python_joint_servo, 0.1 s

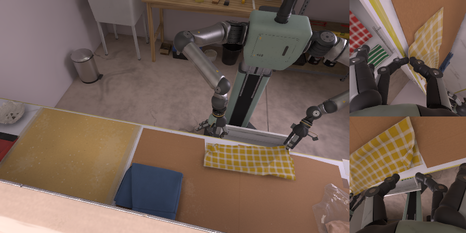R joints 108 43 -117 105 -63 5 -103, 555 -211 989, 13 10 -99, -25 -96 -13, 34, tips 0 -27 145, 23 103 129, 0 25 146, -23 102 130. L joints 72 72 -122 128 2 -33 -104, 467 214 875, 61 -34 -71, 63 -34 70, 0, tips 0 11 144, 23 -85 141, 0 -4 144, -23 -85 141. Torso joints 787. Base. Camera 1230 -285 1979, -59 -14 -79, -23 97 1
right.servo_j([1.891, 0.748, -2.049, 1.838, -1.105, 0.088, -1.806])
right.gripper.move(0.034)
right.move_thumb(0.000, -0.027, 0.145)
right.move_index(0.023, 0.103, 0.129)
right.move_middle(0.000, 0.025, 0.146)
right.move_ring(-0.023, 0.102, 0.130)
left.servo_j([1.265, 1.261, -2.124, 2.234, 0.042, -0.583, -1.811])
left.gripper.move(0.000)
left.move_thumb(0.000, 0.011, 0.144)
left.move_index(0.023, -0.085, 0.141)
left.move_middle(0.000, -0.004, 0.144)
left.move_ring(-0.023, -0.085, 0.141)
torso.move(0.787)
base.move(0.000, 0.000, 0.000)

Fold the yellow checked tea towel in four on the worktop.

right.servo_j([1.890, 0.748, -2.049, 1.837, -1.104, 0.089, -1.806])
right.move_thumb(0.000, -0.028, 0.145)
right.move_middle(0.000, 0.026, 0.146)
left.servo_j([1.317, 1.272, -2.096, 2.256, -0.090, -0.584, -1.703])
left.move_thumb(0.000, 0.004, 0.142)
left.move_index(0.023, -0.084, 0.142)
left.move_middle(0.000, 0.005, 0.141)
left.move_ring(-0.023, -0.083, 0.142)
